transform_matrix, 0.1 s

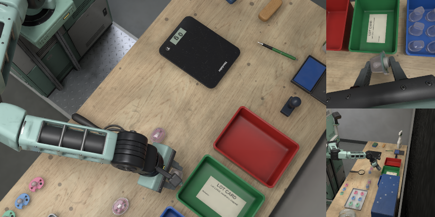R 855 -268 106, 48 14 -87, 27 -96 0, 43. Camera 877 -350 1102, -16 21 -97, 80 60 0
matrix: 0.833 0.275 0.480 0.855 0.237 -0.961 0.139 -0.268 0.500 -0.002 -0.866 0.106; gripper: 0.043

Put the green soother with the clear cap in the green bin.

matrix: 0.854 0.173 0.491 0.898 0.148 -0.985 0.089 -0.253 0.499 -0.003 -0.866 0.107; gripper: 0.028
